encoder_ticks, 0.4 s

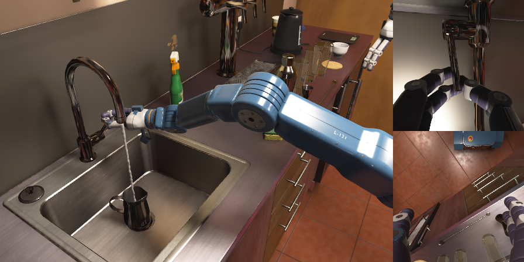R joints 161 0 84 0 -76 -90, 548 -224 1132, 0 0 -100, 0 100 0, 126, tips 0 -75 146, 12 74 147, -12 74 147. L joints 127 42 67 -152 -40 41, 704 723 1044, 62 77 -16, -77 64 10, 0, tips 0 4 144, 12 -13 150, -12 0 145. Torso joints 665. Camera -187 785 1566, 77 -31 -56, -38 -92 -1
3876,2048,3006,2048,1189,1024,126,0,-75,146,12,74,147,-12,74,147,3499,2529,2816,315,1595,2509,0,0,4,144,12,-13,150,-12,0,145,665

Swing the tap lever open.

3877,2048,3006,2048,1188,1024,126,0,-75,146,12,74,147,-12,74,147,3571,2537,2845,366,1604,2412,0,0,-15,132,12,13,137,-12,13,138,665
